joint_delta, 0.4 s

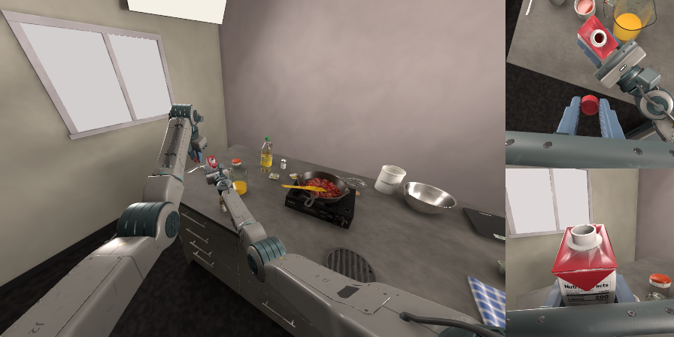R joints 52 -11 42 -107 2 -82, 964 -67 214, 98 18 6, 18 -98 3, 45. L joints 78 -20 42 -7 -101 157, 834 -3 339, 33 -6 -94, -60 -78 -16, 25. Torso joints 811. Camera 143 -29 670, 82 -27 -51, -31 -95 0

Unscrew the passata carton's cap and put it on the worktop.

R538495459548410473494 L498500504499498500492
